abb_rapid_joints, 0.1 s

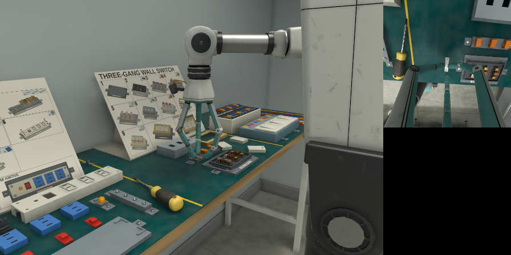R joints 47 65 -55 112 -109 91 -23, 419 -283 69, 0 0 -100, -43 -90 0, 18, tips 0 -13 201, 8 4 198, -21 12 199. Torso joints 396. Base. Camera -28 354 359, 57 -77 -27, -80 -59 1
MoveAbsJ [47.0,65.0,-55.2,111.8,-108.6,90.5,-23.3], vmax, fine, tool0;
g_MoveTo 17.9;
Set_thumb [0.0,-13.1,200.6];
Set_index [7.8,3.8,198.1];
Set_middle [-21.0,12.2,199.3];
Set_torso [396.3];
Set_base [0.0,0.0,0.0];

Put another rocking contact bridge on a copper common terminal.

MoveAbsJ [43.0,75.8,-53.8,110.9,-104.1,83.7,-33.0], vmax, fine, tool0;
g_MoveTo 2.5;
Set_thumb [0.0,-9.1,198.6];
Set_index [3.7,-2.4,195.7];
Set_middle [-21.1,12.2,199.3];
Set_base [0.0,-0.1,0.0];
